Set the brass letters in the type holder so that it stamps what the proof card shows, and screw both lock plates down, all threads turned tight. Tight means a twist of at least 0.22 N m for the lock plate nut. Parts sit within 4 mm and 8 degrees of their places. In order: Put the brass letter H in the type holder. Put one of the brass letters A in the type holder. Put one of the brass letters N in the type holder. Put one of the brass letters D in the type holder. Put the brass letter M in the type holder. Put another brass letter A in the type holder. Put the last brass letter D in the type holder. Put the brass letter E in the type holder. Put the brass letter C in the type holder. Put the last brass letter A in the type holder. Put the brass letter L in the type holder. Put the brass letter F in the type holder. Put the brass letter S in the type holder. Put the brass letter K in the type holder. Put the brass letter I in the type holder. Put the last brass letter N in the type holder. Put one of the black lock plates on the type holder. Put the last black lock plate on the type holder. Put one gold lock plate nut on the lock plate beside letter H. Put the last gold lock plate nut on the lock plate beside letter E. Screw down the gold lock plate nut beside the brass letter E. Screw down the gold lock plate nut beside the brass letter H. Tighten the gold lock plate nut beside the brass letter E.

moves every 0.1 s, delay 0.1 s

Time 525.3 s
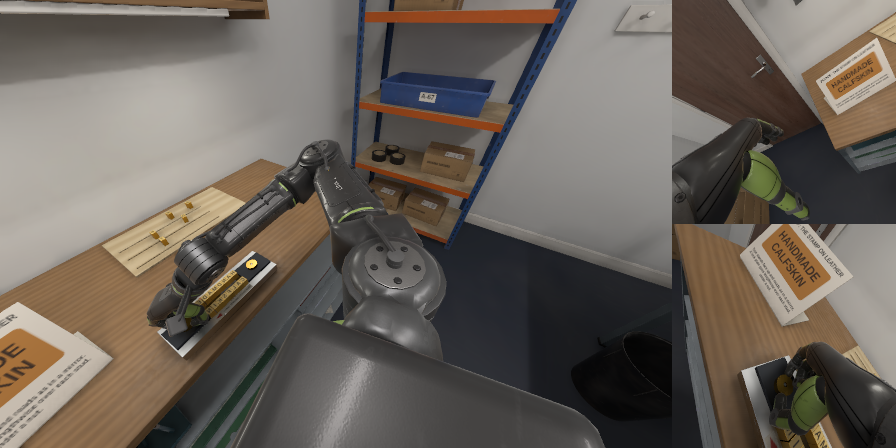C542 R419631306501600501401501488014t517526606i517566608m506544573r490540565l479539559e497561359 L393552176501600500593499464096t515512623i521394624m504394625r487393622l472396602e436552112 E430542

R501499500500501500500i504481489m500500497r500500497
R502499499500504500500t501521490i503479488m500500497r500500497l501501498
R501499500500508500500m500500497l500500498
R501499500500511500500t503521490m500500497r500500497l500500498
R502500500500512501500m500500497l500500498
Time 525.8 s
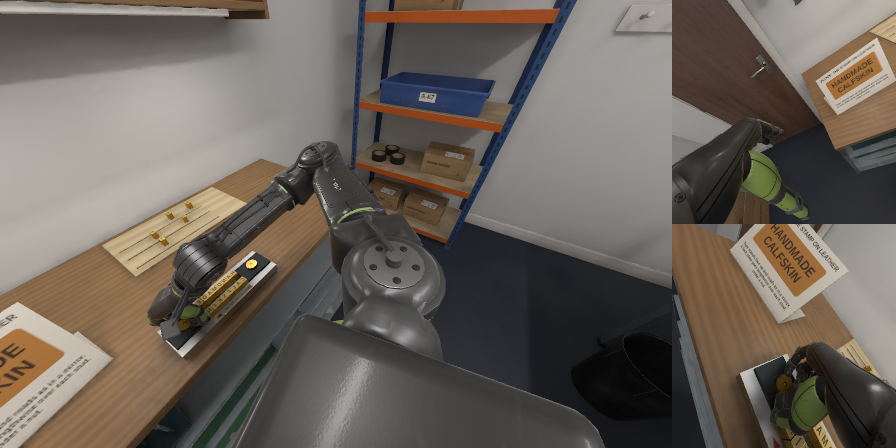C542 R419631306501600501400501497013t517527607i519566608m506544568r490540561l479540555e496561358 L393552176501600500593499464096t515512623i521394624m504394625r487393622l472396602e436552112 E430542

R502500499500513501500m500500497r500501497l500501498
R501500499500514500500
R501500500500514500500t506520490m500500497r500501498l500501498
R502500500500514500500e489501496
R502500500500514500500
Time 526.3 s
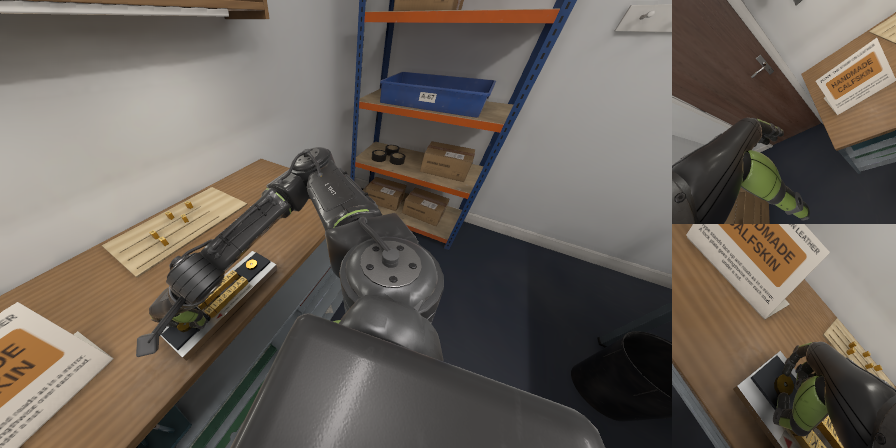C542 R419631306500600501403500522012t514528606i521565608m506544564r490541557l478541552e492564357 L393552176501600500593499464096t515512623i521394624m504394625r487393622l472396602e436552112 E430542

R502500500500514499500t508520490i501479488m500501499r499501499l500501499
R502500500500514499500
R502500500500511500500
R502500500500507500500
R502500501500506500500
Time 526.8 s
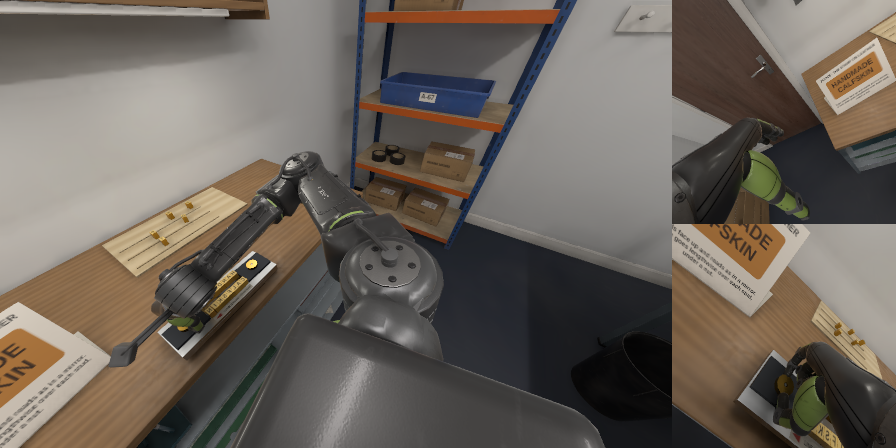C542 R419631306500600500410500543013t514528607i518566608m506545562r490542556l478542551e487565355 L393552176501600500593499464096t515512623i521394624m504394625r487393622l472396602e436552112 E430542

R502500501500506499500
R502500500500505499500
R502500500500505500500
R501499500500500500500
Rt509520490i504479488r500501499
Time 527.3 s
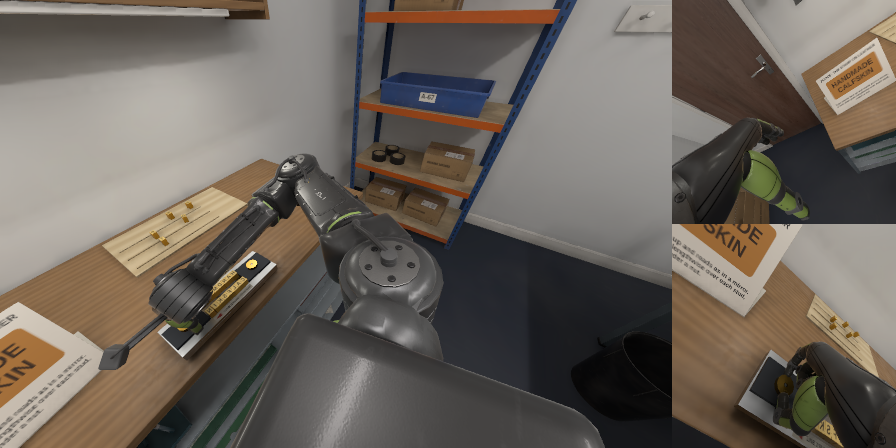C542 R419631306500600500413500550013t514528607i518566608m506545562r490542556l478542551e485566354 L393552176501600500593499464096t515512623i521394624m504394625r487393622l472396602e436552112 E430542

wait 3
Rt508520491i504480489
Rt504510496i502490495
R501500500t499500500i499500500
Rt499497500i499502500
R501498500t499495501i499505500
R501493501t500490501i499513500m500499503r500498502l500499502
